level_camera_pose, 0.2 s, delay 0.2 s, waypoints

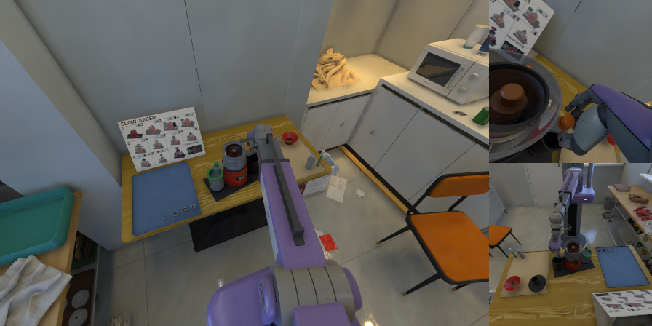R 37 746 761, -1 100 2, -21 -2 98, 37, tips 15 22 122, 24 74 123, 6 73 123, -9 30 73, -18 31 64. Base. Head -20 49. Camera 1672, 0 75 66, 100 0 0
R509686440499600502479498598037t500500500i500500500m500500500r500500500l500500500 B500500500 E500500

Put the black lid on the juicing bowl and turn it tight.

R509677440500600502478498598036i500499500m500499500r500501504l500500504
